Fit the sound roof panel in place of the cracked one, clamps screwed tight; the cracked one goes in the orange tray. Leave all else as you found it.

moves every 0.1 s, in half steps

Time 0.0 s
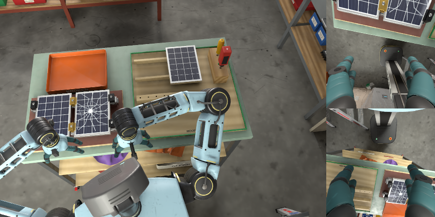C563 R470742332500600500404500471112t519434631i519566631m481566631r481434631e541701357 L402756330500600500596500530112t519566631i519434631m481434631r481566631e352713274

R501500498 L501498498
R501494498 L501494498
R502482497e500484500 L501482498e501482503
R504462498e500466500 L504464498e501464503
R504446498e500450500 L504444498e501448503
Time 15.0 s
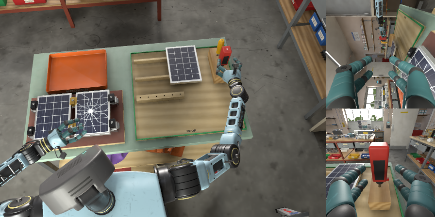C563 R578774452490525596599500510063t519460631i519539631m481539631r481461631e559751325 L412763360584500555500600500036t519526631i519474631m481474631r481526631e334729269

R490514558r500498500
R492508540
R495504522 L500498494
R497502510
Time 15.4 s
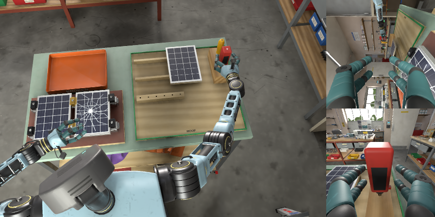C563 R577775459490525596599500510063t519460631i519540631m481540631r481460631e552748337 L412763360584500555500600500036t519526631i519474631m481474631r481526631e334729269

hold
R499500502
hold
hold
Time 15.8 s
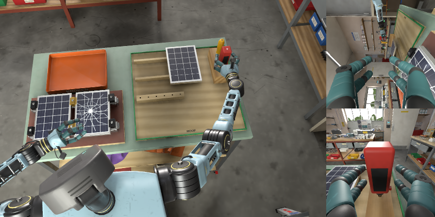C563 R577776460490526596599500510064t519460631i519540631m481540631r481460631e551747338 L412762360584500555500600500036t519526631i519474631m481474631r481526631e334729268

Rt500512500i500488500m500488500r500512500
hold
Rt500512500i500488500m500488500r500512500
Rt500512500i500488500m500488500r500512500
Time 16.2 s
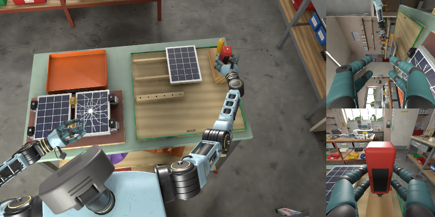C563 R577776460490526596600500510043t519471631i519529631m481529631r481470631e551747339 L412762360584500555500600500036t519526631i519474631m481474631r481526631e334729269

Rt500509498i500487497m500487497r500513497
Rt500524490i500465484m500465484r500536484
Rt500537480i500448465m500449465r500551465
Rt500539477i500446459m500447460r500554459
R501484496
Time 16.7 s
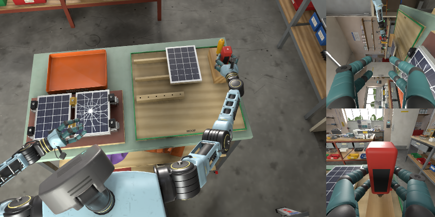C563 R576776460490526596600500510035t519475630i519526631m481525631r481475631e551747339 L412762360584500555500600500036t519526631i519474631m481474631r481526631e334729269

R501462496
R503432497t500537479r500552460
R501404496
R499382486e559468468
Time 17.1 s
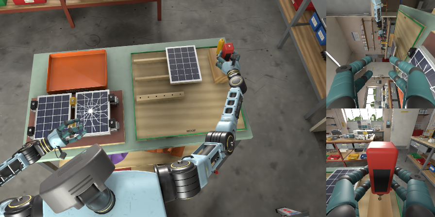C563 R577768460490526596600500510035t519476630i519526631m481525631r481475631e555746336 L412762360584500555500600500036t519526631i519474631m481474631r481526631e334729268

R498372469501498498500e573460452
R479384445500490500500
R450412423500476500500
R419442410500462500500
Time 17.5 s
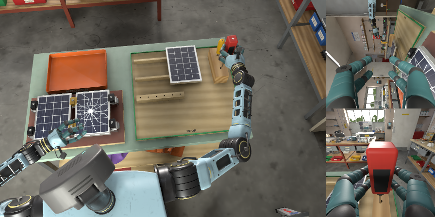C563 R575750454487526596599500514035t519476630i519526631m481525631r481475631e567740325 L413762360584500555500600500036t519526631i519474631m481474631r481526631e334729269

R400466404500454500500
R392480405502450501500
R392488405502448501500
R392488405502448501500
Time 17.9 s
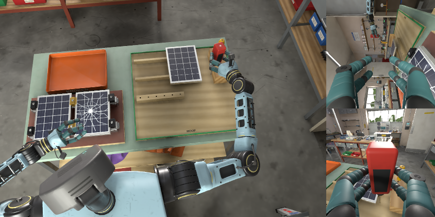C563 R558746439463526589592500539035t519476630i519526631m481525631r481475631e572742314 L412762360584500555500600500036t519526631i519474631m481474631r481526631e334729269

R393488406503448500500
R393488406501448498500
R393490406500448500500
R392488408500448500500e496514480
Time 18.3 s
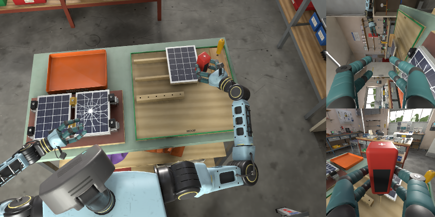C563 R540745424439526575578500563035t519476630i519526631m481525631r481475631e571747307 L412762360584500555500600500036t519526631i519474631m481474631r481526631e334729269

R391488409502448501500e496510486
R390488414502448501500
R391488415502448501500
R390488416500448500500
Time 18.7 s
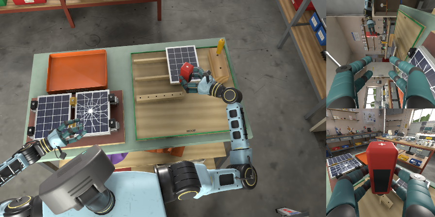C563 R521744409421526555557500582035t519476630i519526631m481525631r481475631e570748305 L412762360584500555500600500036t519526631i519474631m481474631r481526631e334729269

R390488419500446500500
R389486421500446500500
R389486424499448502500
R389486424500448503500e493496539
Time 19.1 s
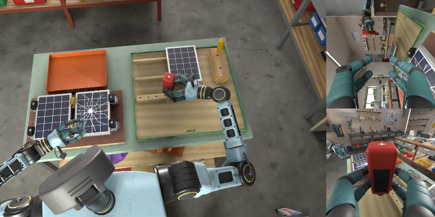C563 R505742398409527533534500594035t519476630i519526631m481525631r481475631e569749308 L412762360584500555500600500036t519526631i519474631m481474631r481526631e334729269

R389486426502448501500
R388484428502448501500t500537480i500446458m500447459
R388484431500448500500
R387484432500450500500
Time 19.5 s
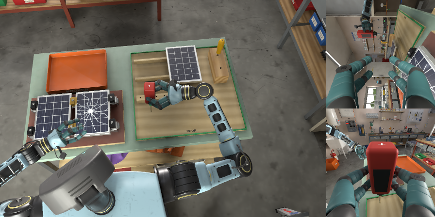C563 R484740384404526502502500600035t519476630i519526631m481525631r481475631e567748316 L412762360584500555500600500036t519526631i519474631m481474631r481526631e334729269

R387484435500450500500
R386484434502450501500 L506496502504500495500
R386484434502448501500 L521492510508500488500
R386484434502450501500 L536488520514500480500
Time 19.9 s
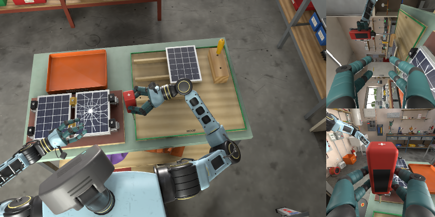C563 R468739375406527478478500597035t519476630i519526631m481525631r481475631e557751328 L413762360584499555501600501036t519526631i519474631m481474631r481526631e334730269

R390484435500450500500 L549484529518500473500
R402486442500456500500 L552484531519500472500
R422488452500464500500 L546484526516500475500
R448490466502476501500 L534488516511500481500
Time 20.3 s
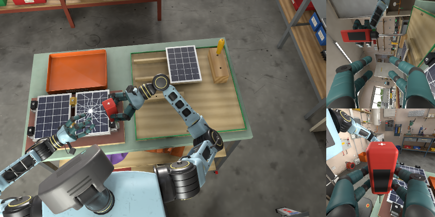C563 R448737364416527452450501587035t519476630i519526631m481525631r481475631e543753339 L421759366582479553517598511036t519526631i519474631m481474631r481526631e339741276

R473492479 L520492507
hold
R498496496
R500498497499500502500
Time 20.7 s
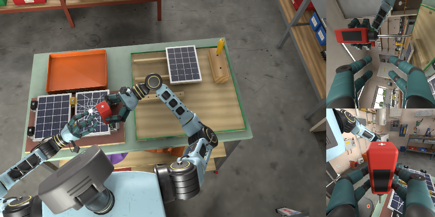C563 R445736362419527448446500584035t519476630i519526631m481525631r481475631e539753341 L423758367581474553522597514036t519526631i519474631m481474631r481526631e341744277

hold
hold
hold
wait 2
R504498498 L503500497
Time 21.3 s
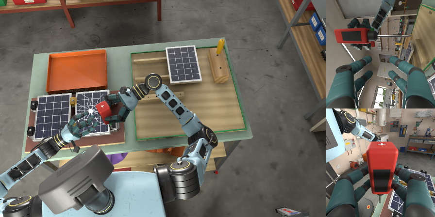C563 R445736362419526447446500584035t519476630i519526631m481525631r481475631e539753341 L423758367581474553522597514036t519526631i519474631m481474631r481526631e341744277

hold
R504498498
L503498497
hold
hold
